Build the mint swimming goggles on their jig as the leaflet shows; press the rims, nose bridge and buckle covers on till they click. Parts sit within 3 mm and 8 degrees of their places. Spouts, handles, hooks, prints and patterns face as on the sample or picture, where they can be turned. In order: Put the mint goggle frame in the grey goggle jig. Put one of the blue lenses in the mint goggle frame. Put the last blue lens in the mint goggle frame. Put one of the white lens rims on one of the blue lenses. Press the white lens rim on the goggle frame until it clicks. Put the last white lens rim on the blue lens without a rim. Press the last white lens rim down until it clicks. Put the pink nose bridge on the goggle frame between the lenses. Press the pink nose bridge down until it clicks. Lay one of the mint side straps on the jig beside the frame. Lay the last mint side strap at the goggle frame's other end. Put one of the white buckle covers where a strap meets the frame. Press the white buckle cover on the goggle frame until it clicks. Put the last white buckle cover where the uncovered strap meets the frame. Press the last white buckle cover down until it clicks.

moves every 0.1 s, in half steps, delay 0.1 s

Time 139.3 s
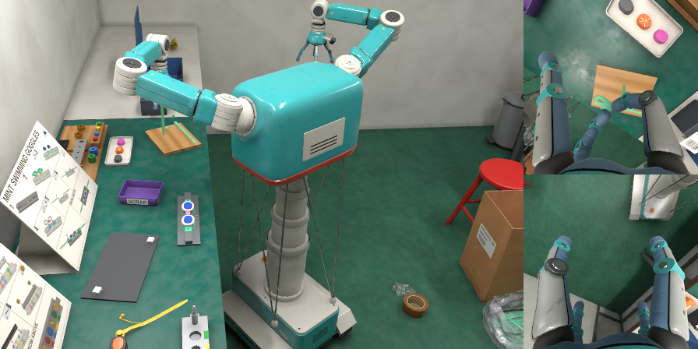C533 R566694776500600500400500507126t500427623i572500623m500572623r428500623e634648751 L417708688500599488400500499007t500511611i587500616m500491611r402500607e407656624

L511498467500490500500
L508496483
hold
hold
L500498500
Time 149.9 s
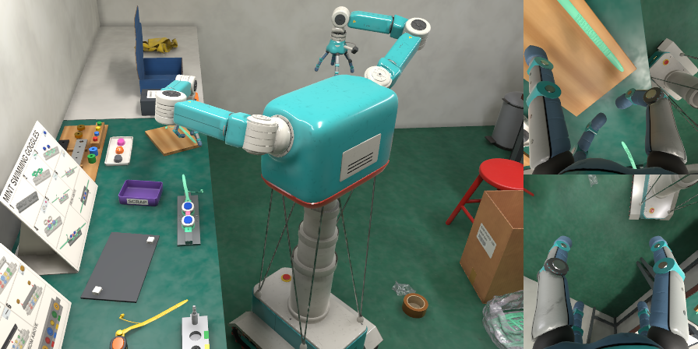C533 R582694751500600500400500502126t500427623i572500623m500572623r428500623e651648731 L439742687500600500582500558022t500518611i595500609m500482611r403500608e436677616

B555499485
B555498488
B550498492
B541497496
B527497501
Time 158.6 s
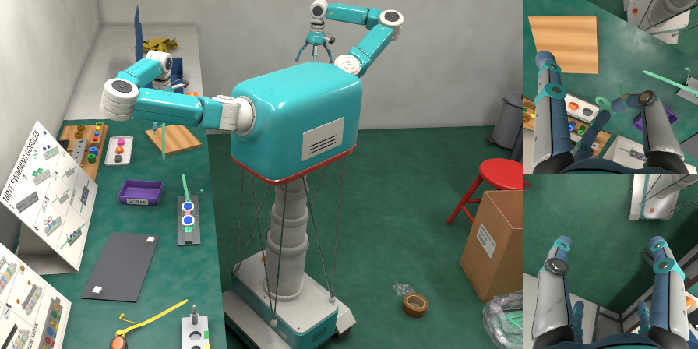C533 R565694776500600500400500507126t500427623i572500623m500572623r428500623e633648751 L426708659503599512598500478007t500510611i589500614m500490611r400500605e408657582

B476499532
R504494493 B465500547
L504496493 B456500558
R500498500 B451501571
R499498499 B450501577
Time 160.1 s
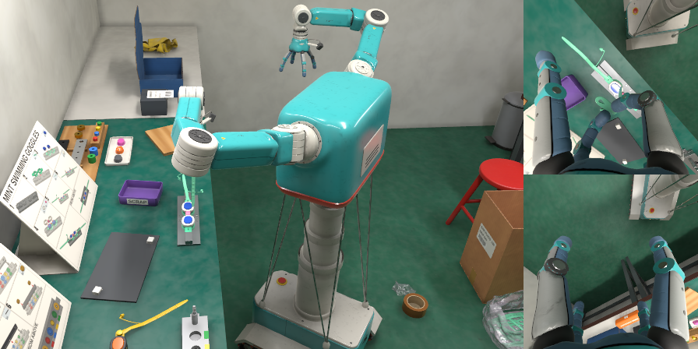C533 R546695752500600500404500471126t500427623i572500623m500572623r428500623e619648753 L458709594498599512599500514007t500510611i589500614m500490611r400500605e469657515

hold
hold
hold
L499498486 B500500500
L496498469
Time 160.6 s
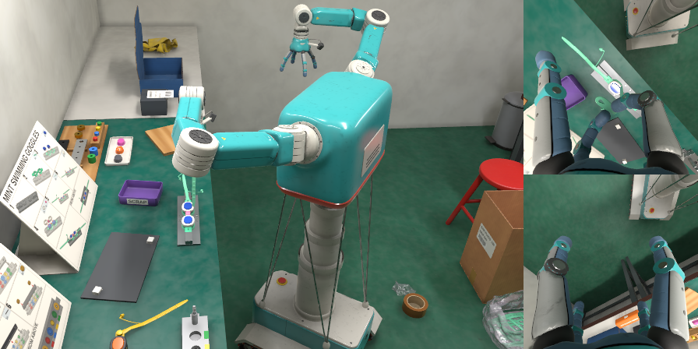C533 R547694752500600500404500471126t500427623i572500623m500572623r428500623e619648753 L458708593498599512599500514007t500510611i589500614m500490611r400500605e469657515

L495498441
L495496417
L494496400496500499500
L493498393491500498500
L493498390486500498500
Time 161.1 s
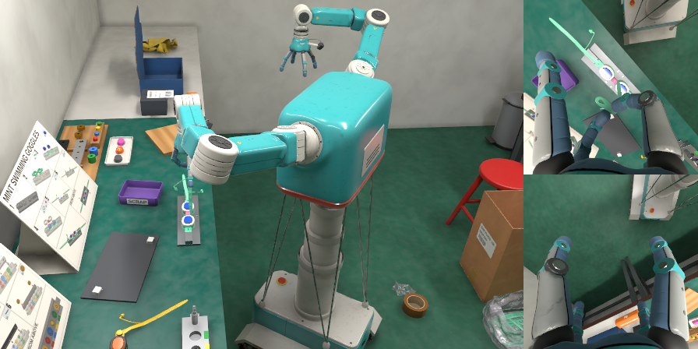C533 R547694752500600500404500471126t500427623i572500623m500572623r428500623e619648753 L456708577498599511599500514007t500510611i589500614m500490611r400500605e483654503

L497498388480500498500
L502496391476500497500
L507498392474500495500
L514498393472500496500e553490484
L521498394472500496500e553492486
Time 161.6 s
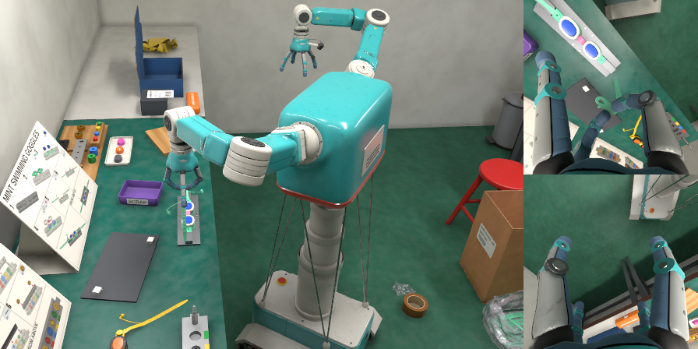C533 R547694752500600500404500471126t500427623i572500623m500572623r428500623e619648753 L456708547501600493599500514007t500510611i589500614m500490611r400500605e502649495

L524504397476500497500
L527512400477500498500
L525520414483500498500
L521528430489500498500
L515536446493500499500
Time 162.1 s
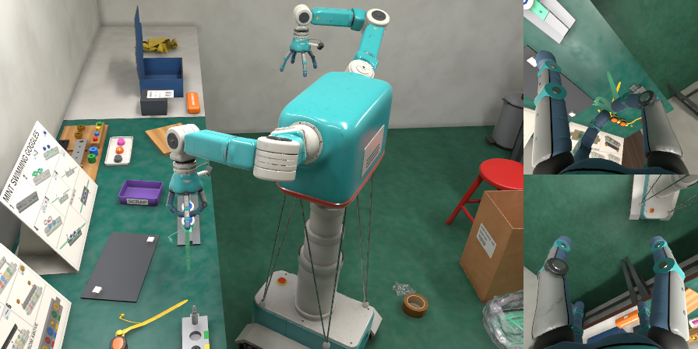C533 R547694752500600500404500471126t500427623i572500623m500572623r428500623e619648753 L462711520504596473599500514007t500510611i589500614m500490611r400500605e517645493

L511540464
L506540497501500501500
L500540527507500501500
L494542548514500502500
L490546561519500503500
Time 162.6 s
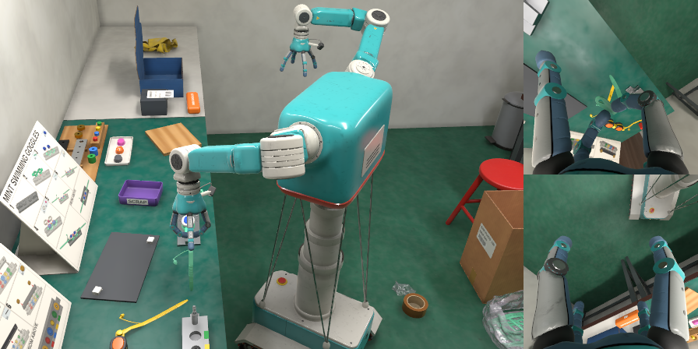C533 R547694752500600500404500471126t500427623i572500623m500572623r428500623e619648753 L464722514504596472599500514007t500510611i589500614m500490611r400500605e518644493

L490550573521500503500
L489556580524500503500
L488560584526500505500
L488560587526500505500
L488556587526500505500
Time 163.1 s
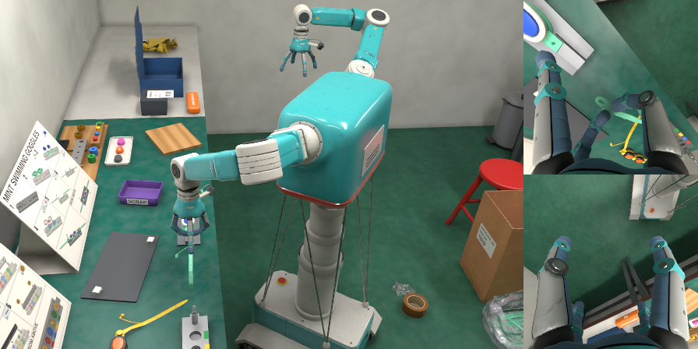C533 R547694752500600500404500471126t500427623i572500623m500572623r428500623e619648753 L461735532502599489599500514007t500510611i589500614m500490611r400500605e505649494

L488552581526500505500
L490538564521500503500
L495524544514500502500
L498510523507500501500
L499502507
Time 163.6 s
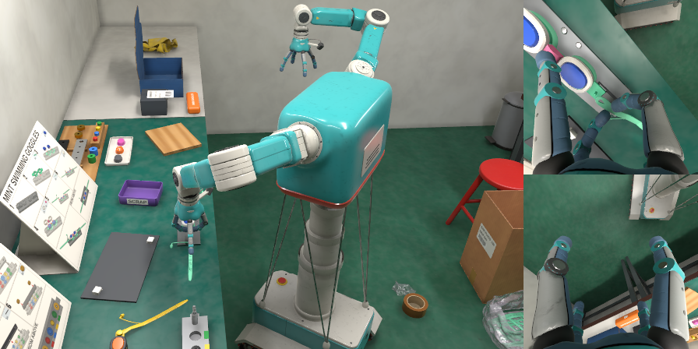C533 R547694752500600500404500471126t500427623i572500623m500572623r428500623e619648753 L458749554498599511599500515007t500510611i589500614m500490611r400500605e491655497

L500498500
hold
hold
L499498499500498500500
L496502499500494500500
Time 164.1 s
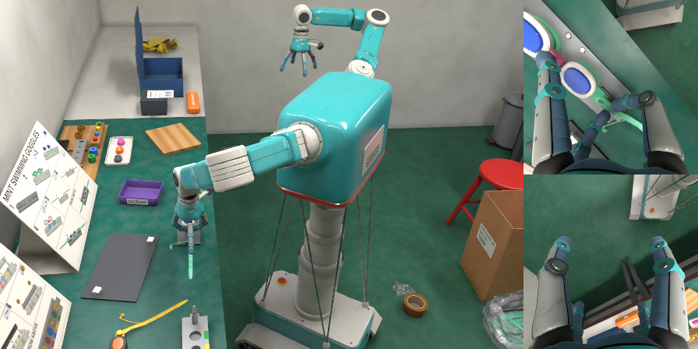C533 R547694752500600500404500471126t500427623i572500623m500572623r428500623e619648753 L458750555498599512599500515007t500510611i589500614m500490611r400500605e490656498

L493506499501492501500
L493508499501494501500
L496510499500496500500
L500510500
L501506499
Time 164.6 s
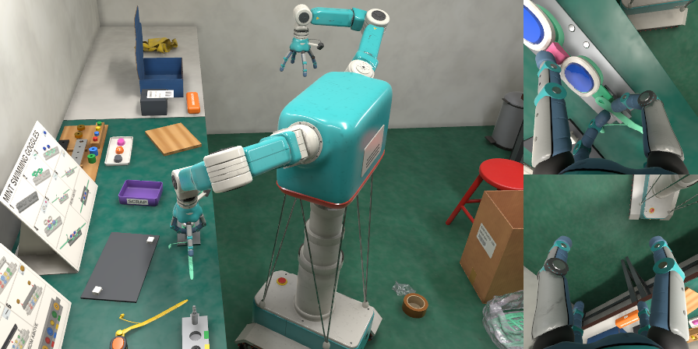C533 R547694752500600500404500471126t500427623i572500623m500572623r428500623e619648753 L456752555497599512598500520007t500510611i589500614m500490611r400500605e489657498

L501504499
hold
Li503500497
hold
hold
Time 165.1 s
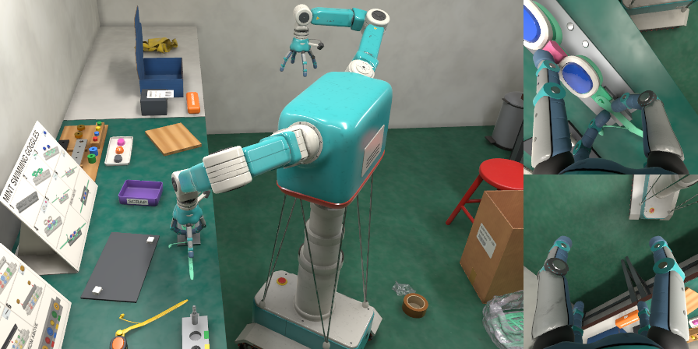C533 R547694752500600500404500471126t500427623i572500623m500572623r428500623e619648753 L456753555497599513598500520007t500510611i591500613m500490611r400500605e489657498

Lt500498499i501500499m500503498
Lt500501500i501500500m500501500
Lt500502500m500498500
Lt500503500m500497500
Lt500504500i501500499m500495500
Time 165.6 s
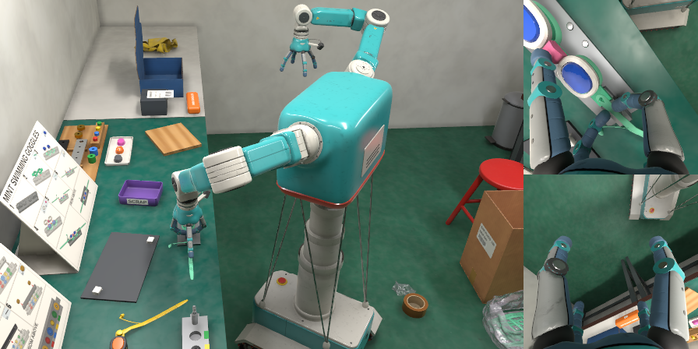C533 R547694752500600500404500471126t500427623i572500623m500572623r428500623e619648753 L456753555497599513598500520008t500511611i592500612m500489611r400500605e489657498

Lt500507500i501500499m500494500r501500501
Lt500507500r502500502
Li502500498r503500503
Lt500501500i503500498
Lt500499500i503500497r502500502
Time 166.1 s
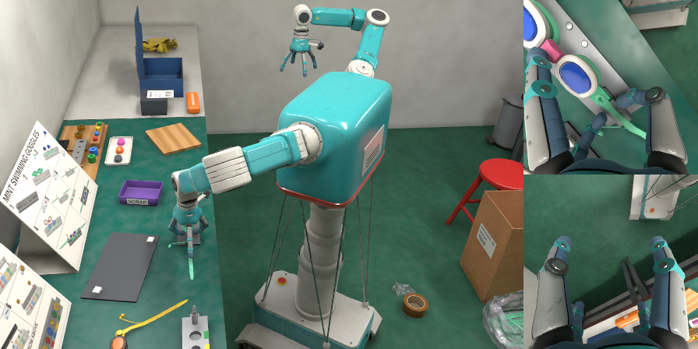C533 R547694752500600500404500471126t500427623i572500623m500572623r428500623e619648753 L456753555497599512598500520023t500519611i594500610m500483611r402500607e489657498

L500492500i503500498
L500480500
L500468500496500499500
L500460500489500498500i499500501
L499460501484500496500i499500501
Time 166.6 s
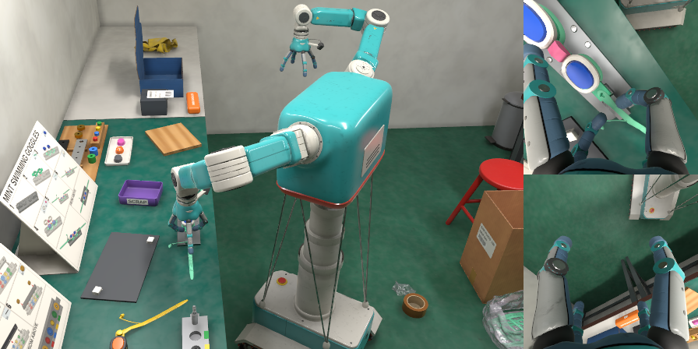C533 R547694752500600500404500471126t500427623i572500623m500572623r428500623e619648753 L456749555498600510598500520022t500518611i597500608m500483611r403500608e490656498

L500468503484500496500
L501478501490500499500
hold
L501496499499500499500
L500498500
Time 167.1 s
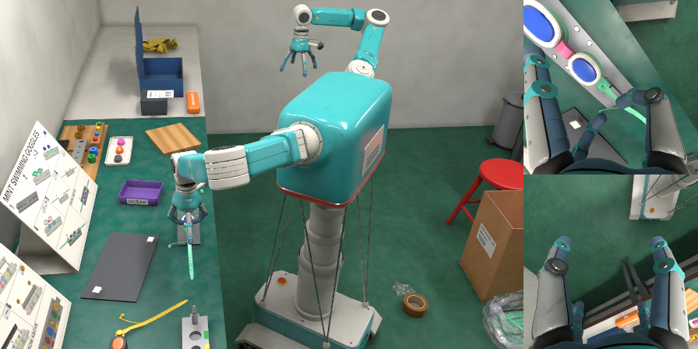C533 R547694752500600500404500471126t500427623i572500623m500572623r428500623e619648753 L456743555500600500598500520022t500518611i596500609m500483611r403500608e489656499

L499498501500500500500
L500498500
hold
hold
Lt500502502m500497502
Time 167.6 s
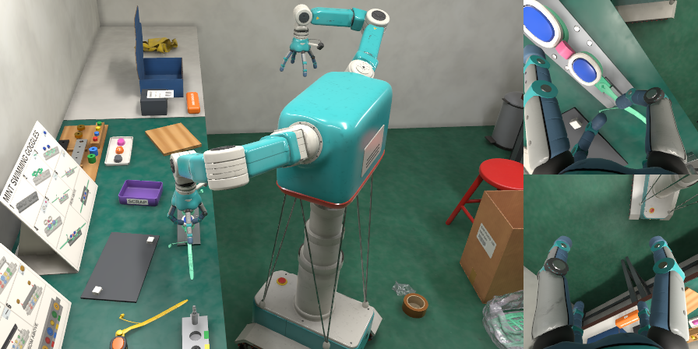C533 R547694752500600500404500471126t500427623i572500623m500572623r428500623e619648753 L456743555500600500598500520022t500518611i596500609m500483611r403500608e488656499

Lt500513510m500486510
Lt500531514m500466515
Lt500547510m500453510
Lt500540503m500458503
Lt500526498
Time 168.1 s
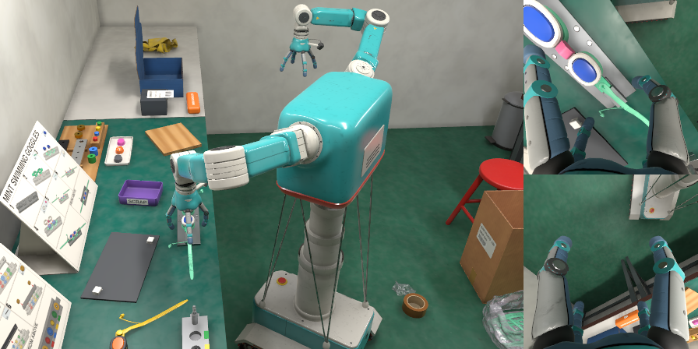C533 R547694752500600500404500471126t500427623i572500623m500572623r428500623e619648753 L456743555500600500598500520096t500555626i596500609m500446626r403500608e488656499

Lm500488497
hold
hold
L494498497500492500500t500491500m500507500
L484496496500482500500t500488500m500512500
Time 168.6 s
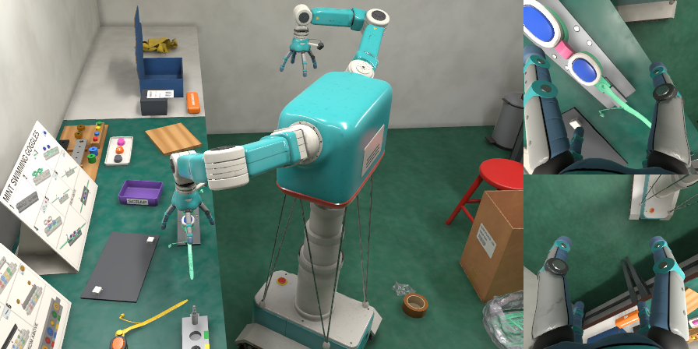C533 R547694752500600500404500471126t500427623i572500623m500572623r428500623e619648753 L456743555500600500598500520126t500573623i596500609m500428623r403500608e488656499

L473496494500466500500t500489500m500512500
L463496490500452500500t500492499m500511499
L458498489499442501500t500494500m500511500
L460498490499436501500t500495500m500511500
L460498490500434500500t500494500m500512500
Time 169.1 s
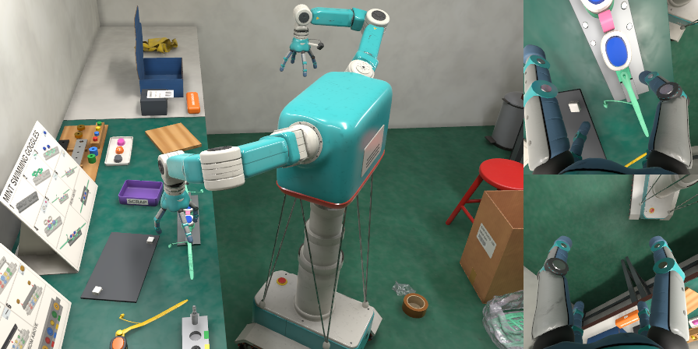C533 R547694752500600500404500471126t500427623i572500623m500572623r428500623e619648753 L447743553500600500582500557097t500557624i596500609m500446623r403500608e486657500

L460496490501436501500t500493500m500512500
L460498490501436501500t500492500m500512500
L460500490499434501500t500492500m500512500
L457504490499436501500t500492500m500512500e478506515
L453508489500444500500t500493500m500512500
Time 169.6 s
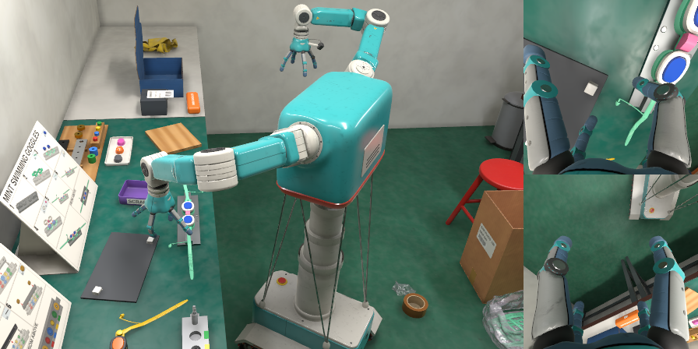C533 R547694752500600500404500471126t500427623i572500623m500572623r428500623e619648753 L436743550500600500535500594069t500546624i596500609m500463623r403500608e482659502

L457514490500466500500t500490500m500512500
L470520491t500488500m500505500
L483514495t500487500m500505500
Lt500487500
Lt500496498i499500501m500509497r501500501
